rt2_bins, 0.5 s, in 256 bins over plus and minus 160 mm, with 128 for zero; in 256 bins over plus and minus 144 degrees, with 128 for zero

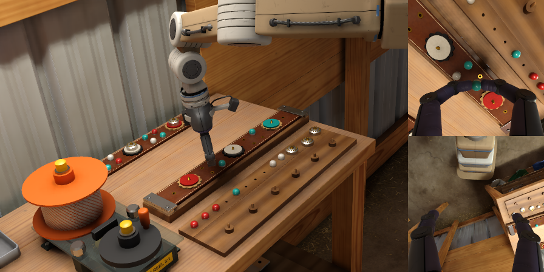R 285 16 303, 0 0 -100, 0 100 0, 126, tips 0 -74 146, 0 74 147. L 384 543 54, -3 -9 -100, -96 27 1, 11, tips 0 15 130, 0 -13 130. Base. Camera -618 887 717, 83 -28 -49, -37 -92 -11

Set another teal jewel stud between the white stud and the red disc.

0 128 128 128 128 128 128 0 128 128 128 128 128 128 141 137 120 132 127 128 255 128 128 128 128 128 128 128 128 128
